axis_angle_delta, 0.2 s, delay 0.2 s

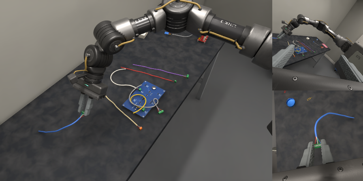R 679 -399 167, 35 37 -86, 74 -67 1, 17. L 478 116 467, -17 -98 -7, -94 14 31, 110. Camera 617 120 832, -16 -65 -74, -98 19 4

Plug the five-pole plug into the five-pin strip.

right position: -5.0 -4.5 6.3; rotation: 0.07 -0.08 -0.99 18.1; gripper: 0.0
left position: 0.0 0.0 0.0; rotation: 0.60 -0.72 0.33 0.1
